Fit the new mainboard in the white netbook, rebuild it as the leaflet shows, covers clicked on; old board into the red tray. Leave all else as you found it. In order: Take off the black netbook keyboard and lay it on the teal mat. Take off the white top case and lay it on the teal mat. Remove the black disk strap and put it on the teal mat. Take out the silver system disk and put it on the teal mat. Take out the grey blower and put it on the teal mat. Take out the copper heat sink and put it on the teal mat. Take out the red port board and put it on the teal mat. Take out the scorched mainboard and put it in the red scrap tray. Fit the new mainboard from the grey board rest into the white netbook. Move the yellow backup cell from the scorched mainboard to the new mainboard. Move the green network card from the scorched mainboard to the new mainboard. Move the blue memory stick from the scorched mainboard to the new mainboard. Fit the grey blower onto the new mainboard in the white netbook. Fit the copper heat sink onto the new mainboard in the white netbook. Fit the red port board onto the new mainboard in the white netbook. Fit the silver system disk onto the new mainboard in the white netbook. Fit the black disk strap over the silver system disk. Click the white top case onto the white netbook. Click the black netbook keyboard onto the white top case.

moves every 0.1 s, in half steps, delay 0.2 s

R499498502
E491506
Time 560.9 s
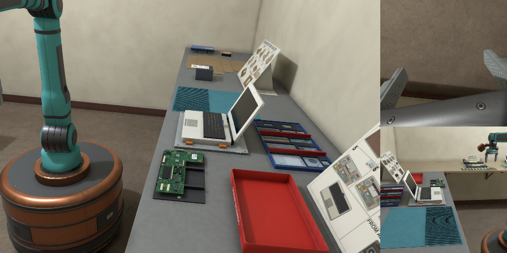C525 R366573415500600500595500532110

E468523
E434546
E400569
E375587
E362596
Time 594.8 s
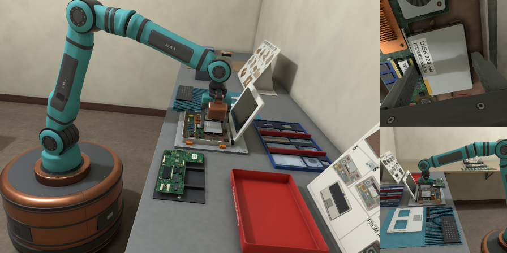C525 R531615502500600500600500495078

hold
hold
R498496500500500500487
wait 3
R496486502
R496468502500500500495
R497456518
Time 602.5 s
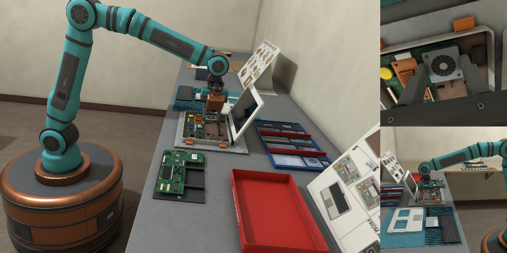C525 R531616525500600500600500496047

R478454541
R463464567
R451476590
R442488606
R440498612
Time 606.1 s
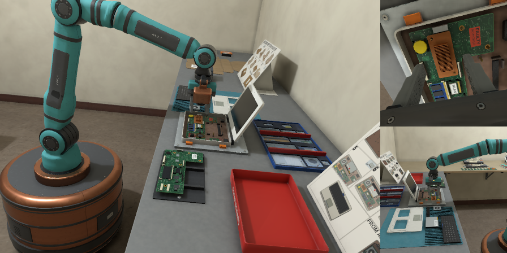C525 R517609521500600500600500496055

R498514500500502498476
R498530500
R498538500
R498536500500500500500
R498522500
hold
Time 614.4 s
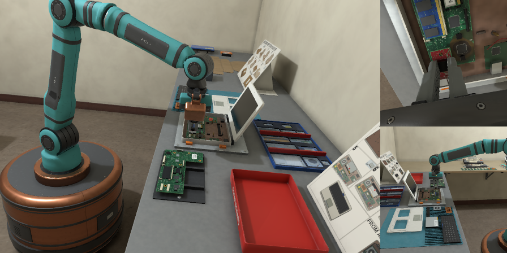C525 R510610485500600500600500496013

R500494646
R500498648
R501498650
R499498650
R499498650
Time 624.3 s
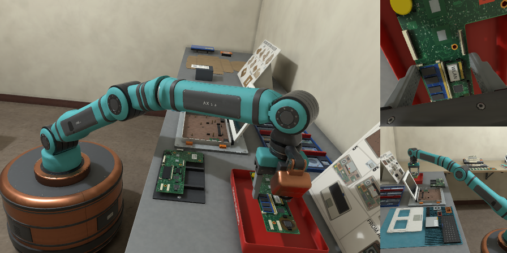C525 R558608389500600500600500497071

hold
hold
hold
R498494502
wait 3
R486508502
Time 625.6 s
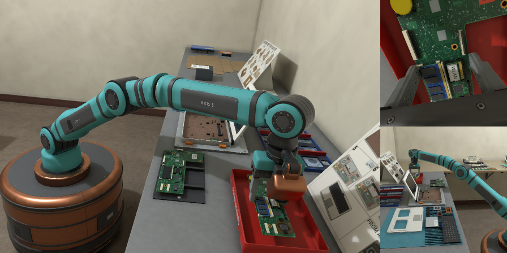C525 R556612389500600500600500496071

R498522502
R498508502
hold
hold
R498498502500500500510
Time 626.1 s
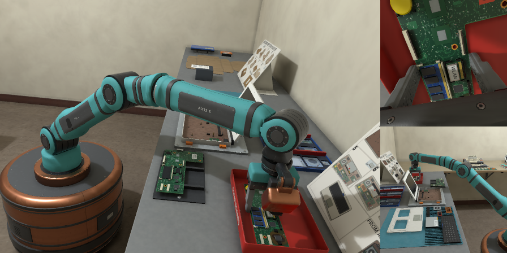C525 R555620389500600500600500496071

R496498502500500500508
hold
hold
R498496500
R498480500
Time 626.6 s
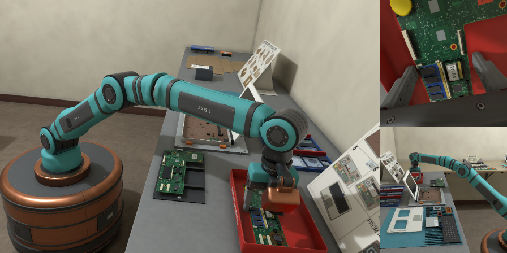C525 R555620389500600500600500496079

R496462502
R484444509
R469438519
R441448536
R416464554
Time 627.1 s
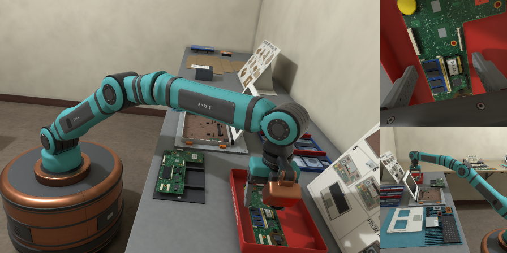C525 R554615390500600500600500496079

R395480566
R383490573
R379496575
R379496575
R379496575
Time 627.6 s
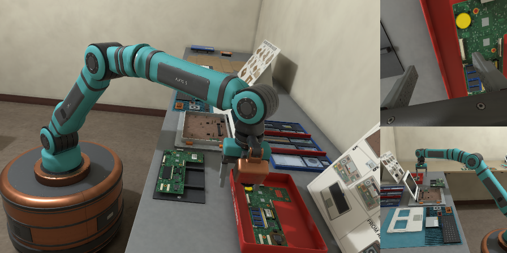C525 R537609401500600500600500496079

R379496575
R379496575
R383496573
R393498565
R406498556
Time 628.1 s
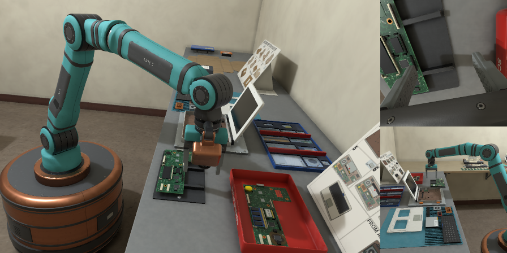C525 R513609416500600500600500496079

R424500545
R441502536500502500500
R461502524
hold
hold
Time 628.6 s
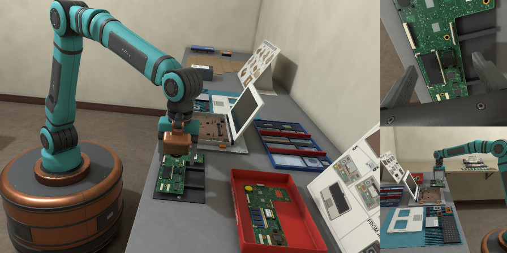C525 R496610426500600500600500495079

hold
R498496502
hold
R498504502
R500522502500498500500
R500534502
R500538502
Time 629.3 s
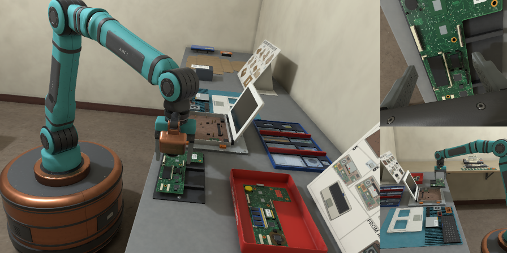C525 R495611427500600500600500495079

R500530502
hold
hold
R498500502
hold
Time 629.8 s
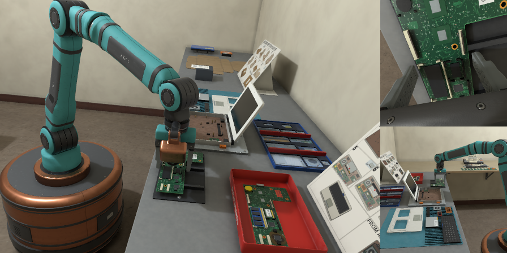C525 R495617427500600500600500496079

hold
R498496500500500500486
hold
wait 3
R498482502500500500493
R498464508500500500504
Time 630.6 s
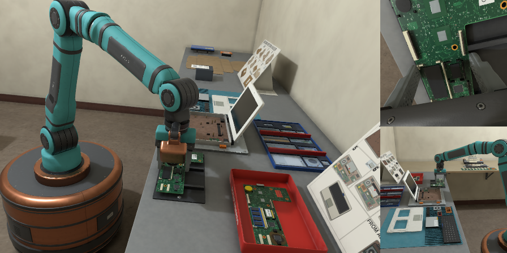C525 R495617427500600500600500496071

R503452528
R510448554
R518458585
R525470609
R527484627
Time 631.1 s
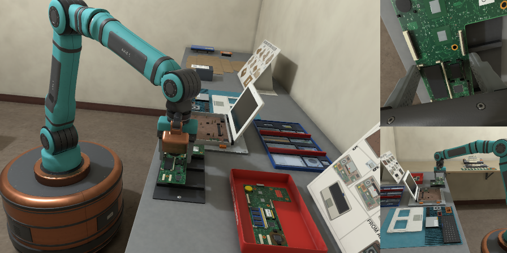C525 R496611432500600500600500496071

R530492633
R530494635
R530496637
R530496637
R530496639
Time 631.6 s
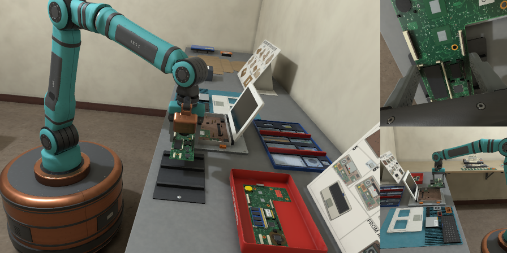C525 R502608457500600500600500496071

R530496639
R530496637
R530498633
R529500627
R525504613
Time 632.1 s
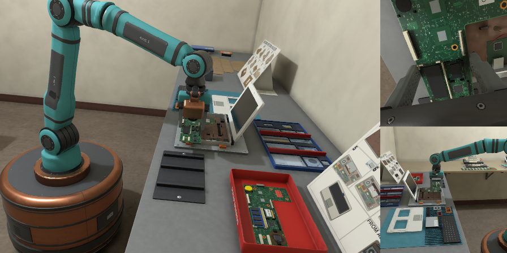C525 R509608485500600500600500496071

R520508597
R513514570
R508520544
R503518522
hold
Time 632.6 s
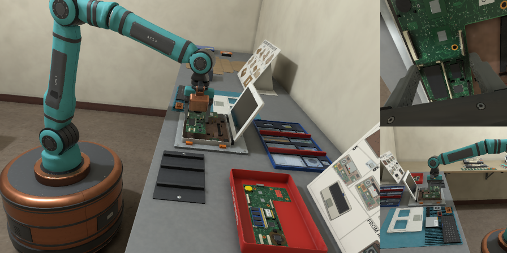C525 R514610505500600500600500496071

hold
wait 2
R498504502
R498512502
R498518502
R500518502
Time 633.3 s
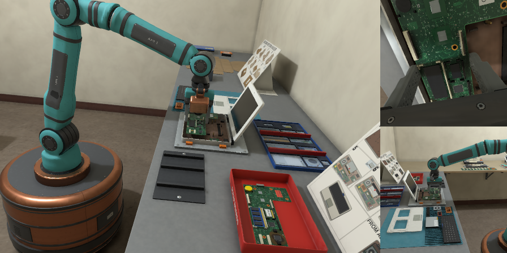C525 R514613507500600500600500496071

R498514502
R498510502
R498506500
hold
hold
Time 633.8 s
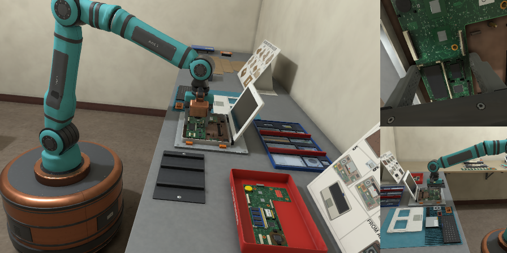C525 R514617507500600500600500496071

hold
hold
R498498502500500500510
R498498502500500500507
R496498502
hold
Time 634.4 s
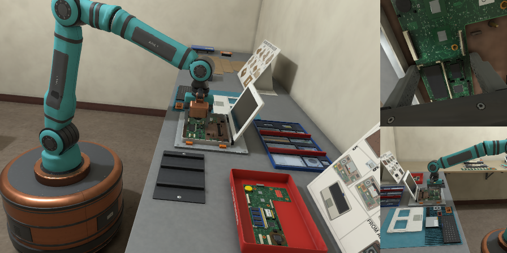C525 R514617507500600500600500496080

R496486502
R498468502
R502450488498494498500
R509442464496482496500
R516448435492468492500
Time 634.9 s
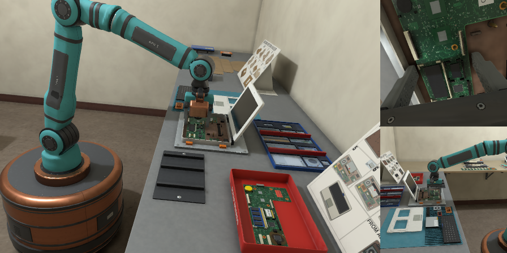C525 R514616507500600500600500496078

R523464412490458490500
R528478397488454490500
R531490391487452489500
R533494388488450490500
R531496388488450489500
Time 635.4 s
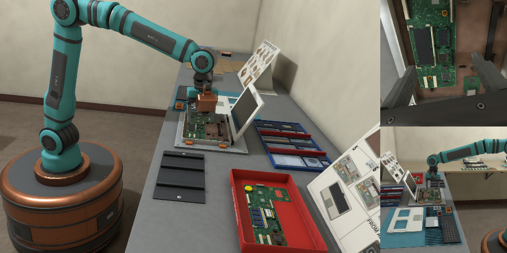C525 R518607494505600496599496517078

R531496388487450489500
R534498389487452488500
R535496388487452489500
R536496389488452489500
R538496390488450489500
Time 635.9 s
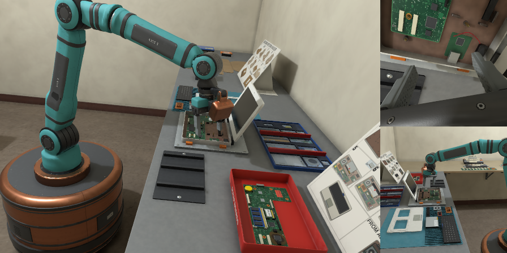C525 R525607471514599491586492550078

R538496393487450487500
R542496392487452488500
R542496394488452487500
R545494394488452489500
R547494398487450489500
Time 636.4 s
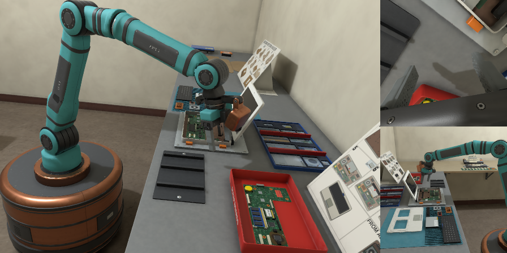C525 R533607449525596491563491577078

R548494398488450488500
R549496398487450489500
R549498401488452488500
R547500403488454489500
R542504416489460490500
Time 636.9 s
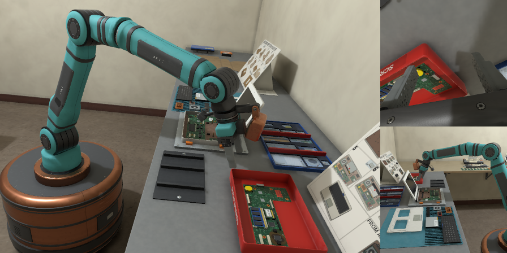C525 R543607428535594494532494594078

R532512435492468491500
R521512459495478493500
R510508479
hold
hold
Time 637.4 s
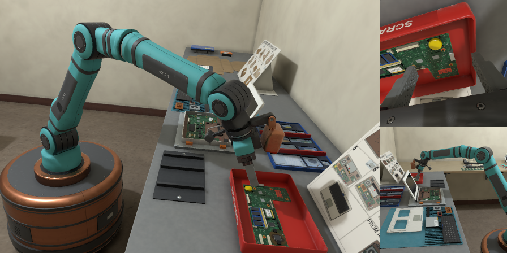C525 R551609412542591498506499600078

hold
hold
R494500500500500500460
R494506500500500500460
R494514500500500500460
R496522500500500500479
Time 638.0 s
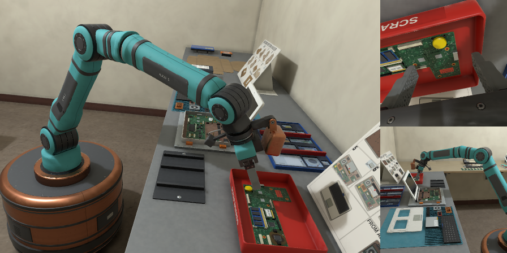C525 R552609411543590499504500600070

R496530502
R496534502
R498528502
R498522500
hold
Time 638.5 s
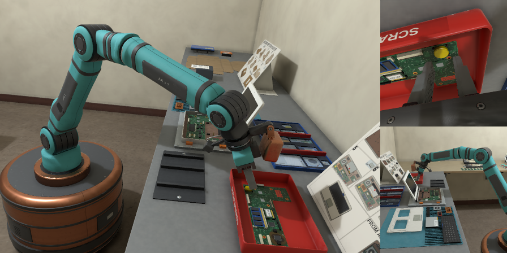C525 R551615411542591499504500600028

hold
hold
hold
R498496502500500500489
hold
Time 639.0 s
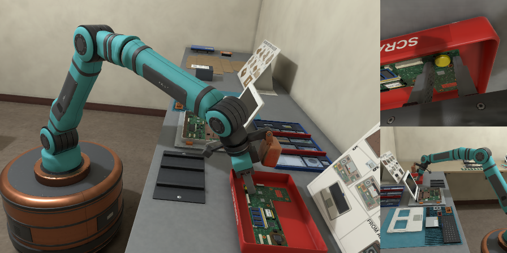C525 R551618410542591499504500600028

hold
hold
R498488500
R498470500
R494452508
R487438523
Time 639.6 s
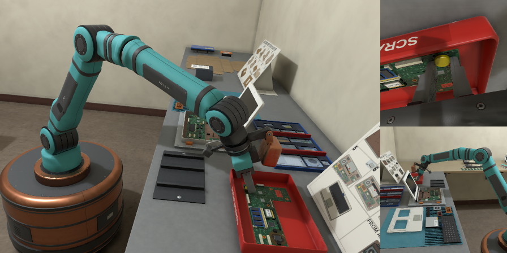C525 R551617410542591499504500600020

R476440549
R461454580
R450474606
R443486622
R441492628
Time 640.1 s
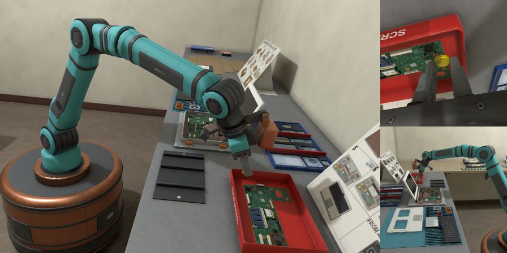C525 R548608419542591499504500600020

R441496628
R443498630
R447498632
R447496634
R449496634
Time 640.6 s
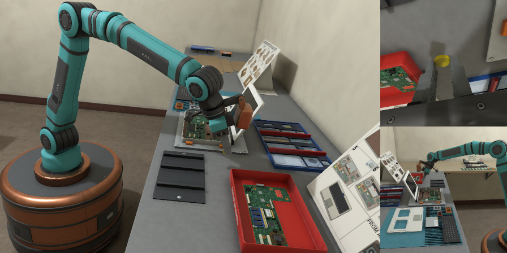C525 R536607444543590498504500600020

R451496634
R455498634
R457498634
R457496636
R457496636
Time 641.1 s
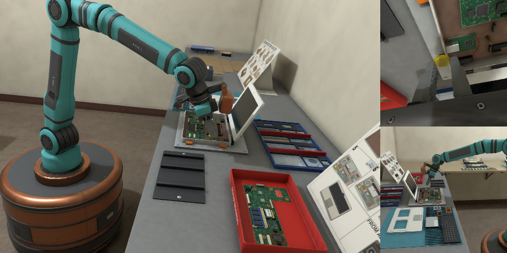C525 R527607471542591498504500600020

R457496636
R459498636
R459498636
R459498634
R461498630
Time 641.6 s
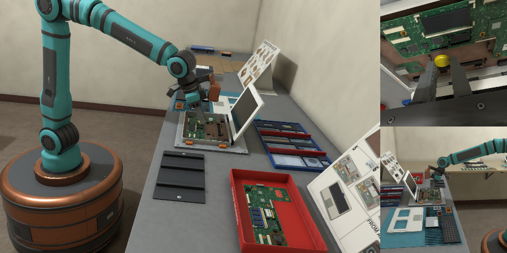C525 R519607498542591498504500600020

R465502620
R470508603
R475516579
R482524553
R489522528
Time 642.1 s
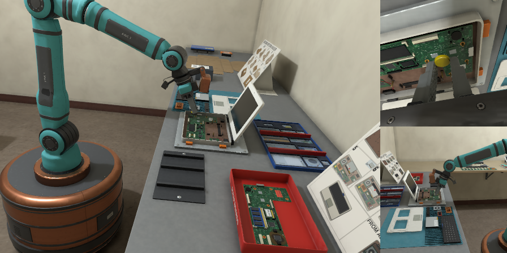C525 R512608523542591498504500600020

hold
hold
hold
R498498502
hold
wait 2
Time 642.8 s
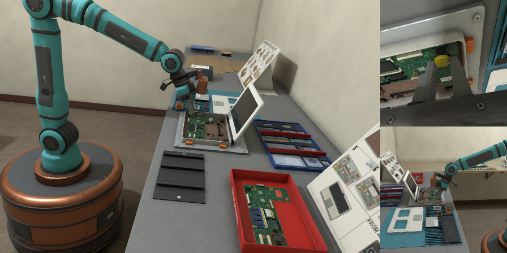C525 R511612528542591499504500600020

R498506502
R498514502
R498520500
R498518500
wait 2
R496500502
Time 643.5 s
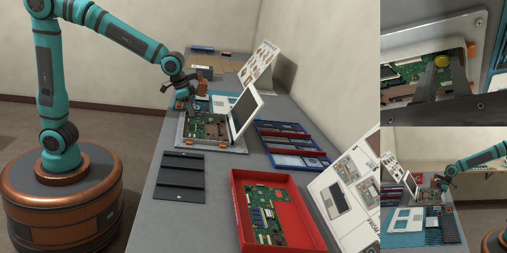C525 R511615528542591499504500600020

hold
hold
hold
R498498500500500500510
R498498500500500500508
hold
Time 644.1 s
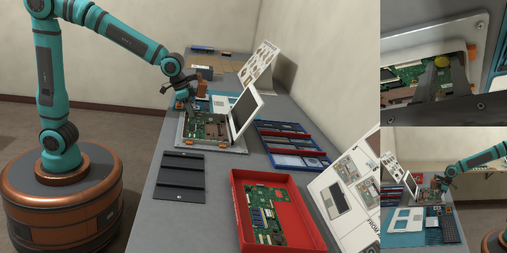C525 R511615528542591499504500600020

hold
R498486502
R498468502
R502454488
R509450462
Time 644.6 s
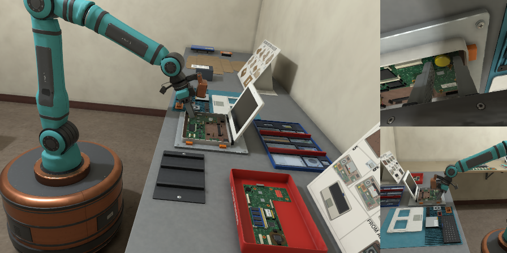C525 R511615528542591499504500600028

R519458429
R528472397
R533484377
R537492363
R539494358
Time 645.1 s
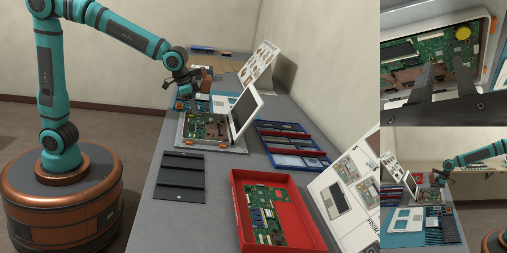C525 R514607516542591499504499600028

R539496358
R537496359
R537498359
R539498359
R539496359
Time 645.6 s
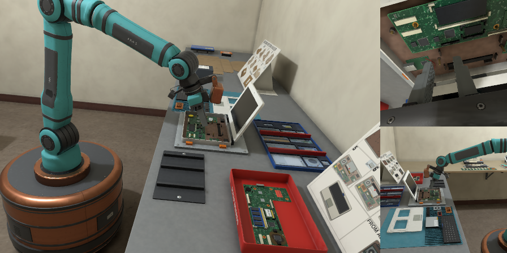C525 R522607488542591499504499600028

R541496360
R543496360
R545498360
R547498360
R549498362
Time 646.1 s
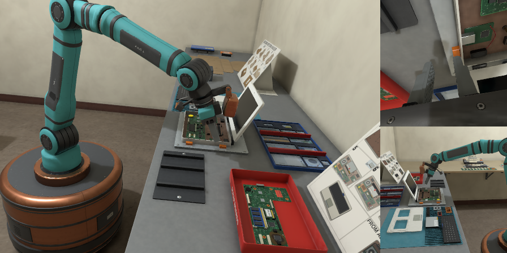C525 R531607459542591499504499600028

R551496364
R551496364
R553496364
R555498364
R557498364
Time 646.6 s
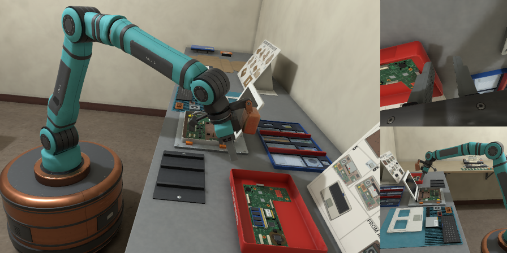C525 R542607431542591499504499600028

R555498366
R555496368
R550498376
R546500388
R537506409
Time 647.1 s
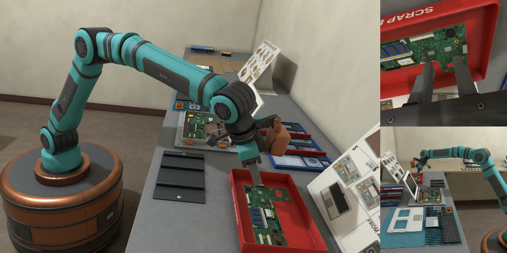C525 R553607403542591499504499600028

R528512433
R518512457
hold
R502502492
hold
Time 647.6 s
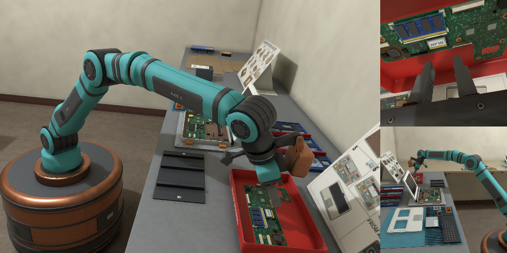C525 R560609387542591499504499600028

hold
R496516500498500500508
R496536500
R496546502
R496542502
R496526502
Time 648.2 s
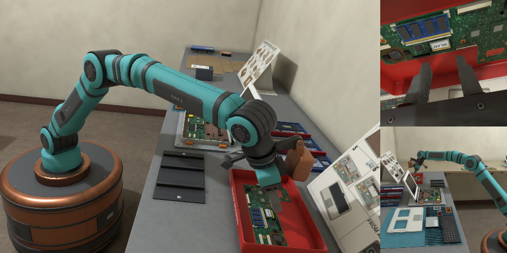C525 R560612386542591498504500600036

hold
hold
hold
hold
R498496500500500500489
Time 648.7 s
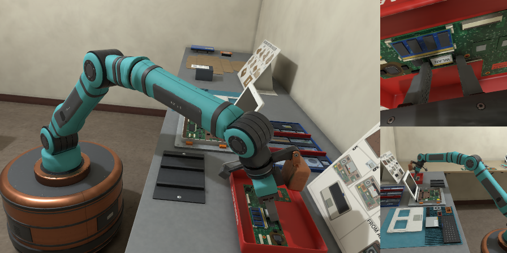C525 R560618387542591498504500600036

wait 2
R498496502
R498486502
R498466502
R492448512
R485436531
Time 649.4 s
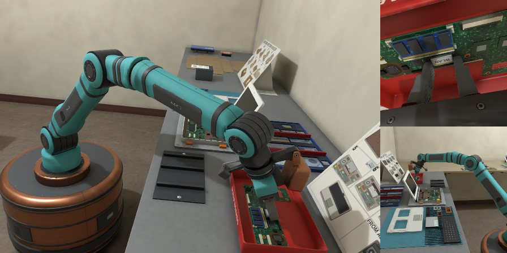C525 R560618387542591498504500600029

R472442561
R459458594
R449476620
R441488634
R437494638
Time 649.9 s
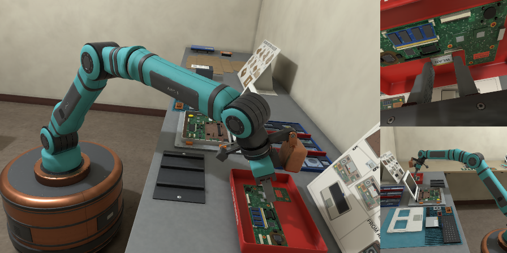C525 R557608394542591498504500600029

R437496641
R437496641
R437498640
R439498640
R441498640
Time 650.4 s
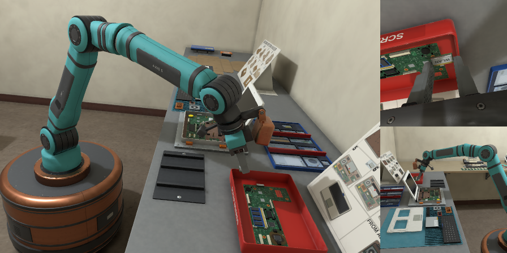C525 R545607421542591498504501600029

R445496642
R448496644
R450496644
R452496646
R454496646
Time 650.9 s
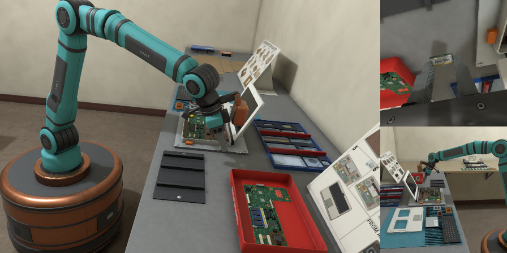C525 R534607450542591498504501600029

R458496648
R460498646
R462500644502500500500
R465502631
R469506617
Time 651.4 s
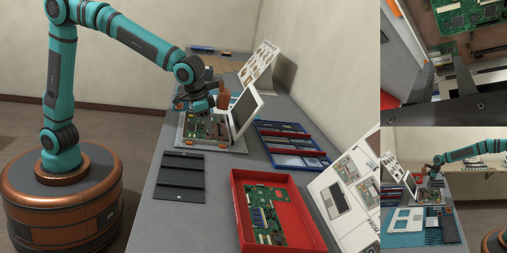C525 R526607479542591498504501600029

R476514591
R482524561
R489522534
R495514516
hold
